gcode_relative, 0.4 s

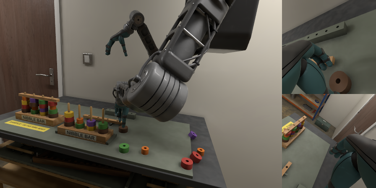R 484 -147 403, 0 0 -100, 100 0 0, 96, tips 15 -12 123, 21 106 124, 4 106 125, -13 107 122. L 364 15 61, 0 0 -100, -50 87 0, 57, tips 15 -11 124, 24 -83 125, 7 -83 125, -10 -40 66. Base. Camera 94 735 400, 24 -94 -23, -96 -26 7

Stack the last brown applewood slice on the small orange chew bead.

T2 G91 G1 X-4.1 Y-1.4 Z-28.0 A0.0 B0.0 C0.0 S43.4
T2 M100 (thumb) 0.0 -8.0 0.0
T2 M100 (index) 0.0 7.9 0.0
T2 M100 (middle) 0.7 6.8 0.0
